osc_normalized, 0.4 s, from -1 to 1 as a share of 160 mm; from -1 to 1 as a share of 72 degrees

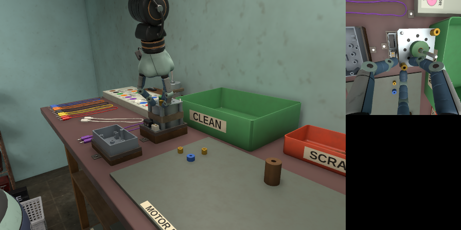R 458 144 123, 18 18 -97, 84 -53 6, 26, tips 0 -21 147, 19 11 146, -18 10 146. Base. Camera 93 -427 300, 55 77 -31, 80 -59 -5

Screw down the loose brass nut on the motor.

[-0.001, 0.001, 0.002, -0.135, -0.132, 0.677, 0.63, 0.000, 0.000, 0.000, 0.000, 0.000, 0.000, 0.000, 0.000, 0.000, 0.000, 0.000, 0.000]
